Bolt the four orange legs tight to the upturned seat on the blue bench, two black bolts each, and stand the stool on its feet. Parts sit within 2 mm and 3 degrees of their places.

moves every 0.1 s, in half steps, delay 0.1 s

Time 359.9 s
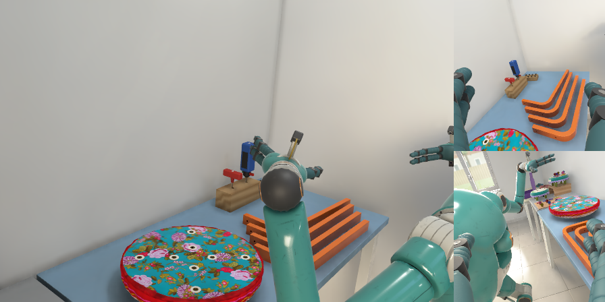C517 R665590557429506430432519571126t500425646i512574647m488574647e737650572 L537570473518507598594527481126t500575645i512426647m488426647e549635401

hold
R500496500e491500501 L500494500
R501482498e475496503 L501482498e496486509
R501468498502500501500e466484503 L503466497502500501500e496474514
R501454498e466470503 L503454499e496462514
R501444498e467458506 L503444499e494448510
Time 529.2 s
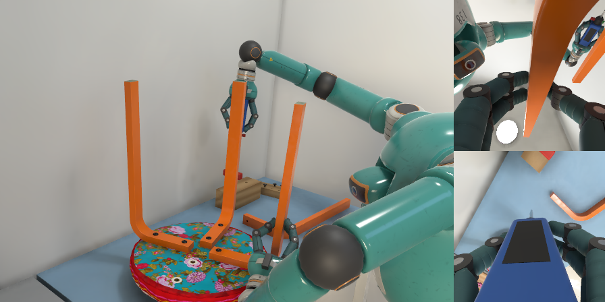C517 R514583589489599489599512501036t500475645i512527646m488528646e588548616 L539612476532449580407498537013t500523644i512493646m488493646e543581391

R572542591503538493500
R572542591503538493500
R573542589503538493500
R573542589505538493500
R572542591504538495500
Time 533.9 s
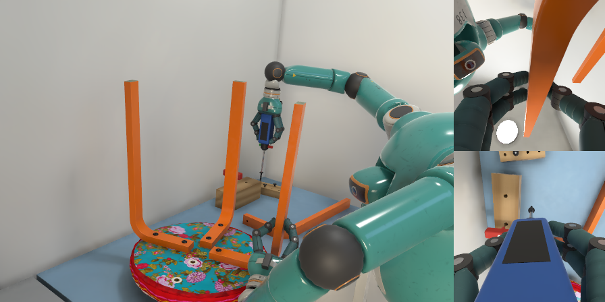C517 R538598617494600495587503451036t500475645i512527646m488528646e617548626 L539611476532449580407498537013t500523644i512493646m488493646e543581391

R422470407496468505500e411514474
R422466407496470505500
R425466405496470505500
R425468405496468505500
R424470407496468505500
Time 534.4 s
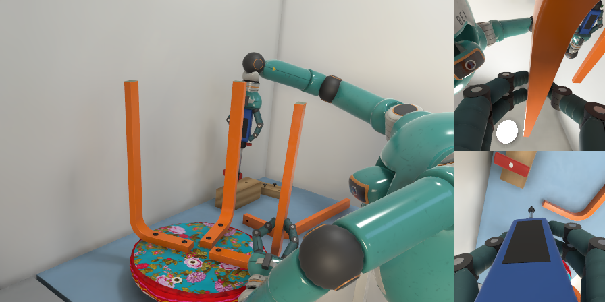C517 R516590592492599489598505479036t500475645i512527646m488528646e592551618 L539612476532449580407498537013t500523644i512493646m488493646e543581391

R424468407496470505500
R425468405496470505500
R423468405496468505500
R425468405496468505500
R427468404498468506500
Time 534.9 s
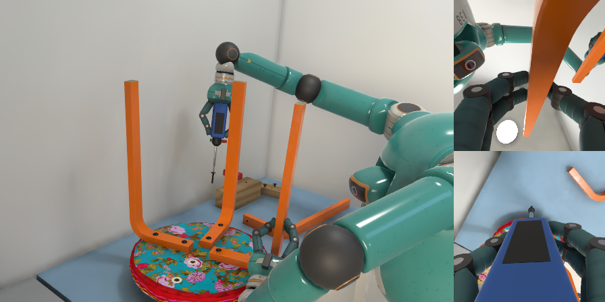C517 R495582566493598483599509509036t500475645i512527646m488528646e568549598 L539612476532449580407498537013t500523644i512493646m488493646e543581391

R440470401500468506500
R457472395504466506500
R484472389511464509500
R504474382518464510500
R514476378520462510500
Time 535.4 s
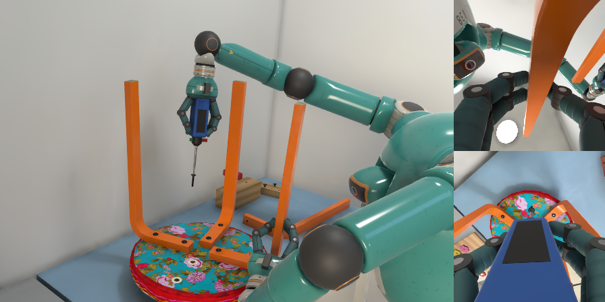C517 R483575538492599485590513541036t500475645i512527646m488528646e555542569 L539612476532449579407498537013t500523644i512493646m488493646e543581391

R518476375521462511500
R521478377520462510500
R526482381518462508500
R537496396516470504500
R554514412508478501500
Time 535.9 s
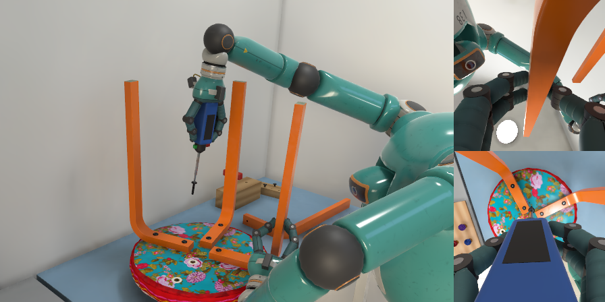C517 R488570504487599500569509572036t500475645i512527646m488528646e553536546 L539612476532449579407498537013t500523644i512493646m488493646e543581391

R574534433502486496500
R588550450495492491500e493518538
R593560459494496489500e492522540
R595562460495498487500
R582560465495500487500
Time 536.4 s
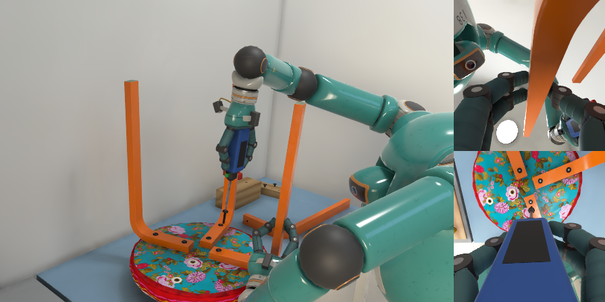C517 R510582488493600499562505579036t500475645i512527646m488528646e552539549 L539612476532449579407498537013t500523644i512493646m488493646e543581391

R563552474495500491500
R539546486496500494500
R518538494
R505526498499500497500
R501516498
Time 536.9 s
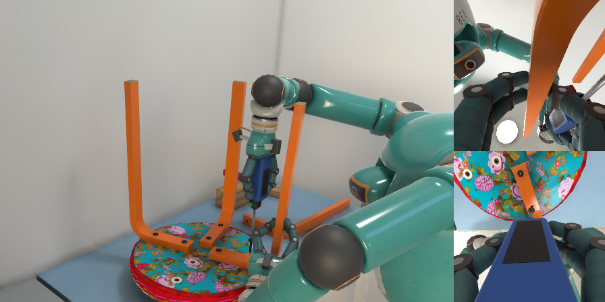C517 R523595482499600496562504579036t500475645i512527646m488528646e551548552 L539612476532449580407498537013t500523644i512493646m488493646e543581391

R500506500
hold
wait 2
R499500502
hold
R502502501
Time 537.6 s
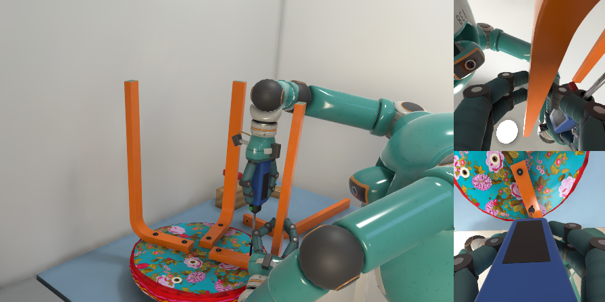C517 R523597482499600496562504579036t500475645i512527646m488528646e550549552 L539612476532449580407498537013t500523644i512493646m488493646e543581391

R502504501502502501500
R502506501
R503504499
R500504500
R500504500
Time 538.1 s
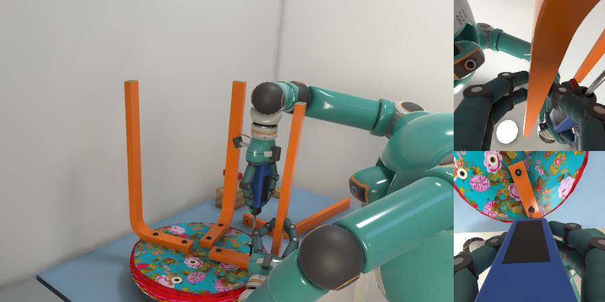C517 R523599483499600497562503578036t500475645i512527646m488528646e550550552 L539612476532449580407498537013t500523644i512493646m488493646e543581391

R500504500
R501504498
R500508500
R500498500
hold
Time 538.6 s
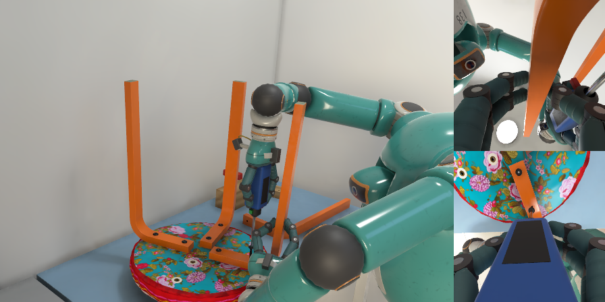C517 R523600482499600497562503578036t500475645i512527646m488528646e550550552 L539612476532449580407498537013t500523644i512493646m488493646e543581391

R500498500
hold
hold
hold
R500494500
